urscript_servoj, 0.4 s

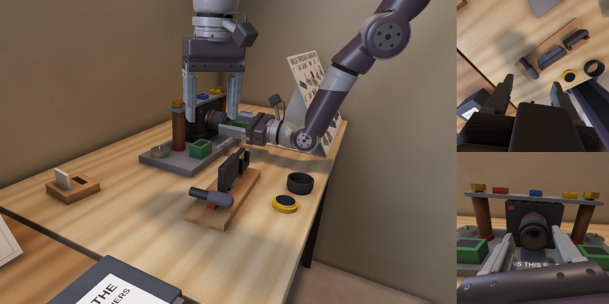R joints -10 102 43 17 16 -72 161, 616 -148 81, 100 -8 -1, -8 -96 25, 64. L joints -6 53 23 67 0 36 -41, 541 137 192, 1 0 -100, -74 -67 -1, 66. Torso joints 865. Base. Camera 338 583 331, 32 -86 -40, -93 -37 5
servoj([-0.1787, 1.7733, 0.7533, 0.2931, 0.2763, -1.2544, 2.8022]) # right
rq_move(81) # right
servoj([-0.1085, 0.9226, 0.3989, 1.1777, -0.0053, 0.6331, -0.7216]) # left
rq_move(76) # left
set_torso([0.865])
set_base([0.000, 0.000, 0.0000])

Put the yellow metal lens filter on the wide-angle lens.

servoj([-0.2606, 1.2521, 1.1005, 0.7048, 0.2359, -1.2177, 2.6453]) # right
rq_move(71) # right
servoj([-0.1088, 0.9352, 0.4004, 1.1705, -0.0057, 0.6258, -0.7209]) # left
set_torso([0.870])
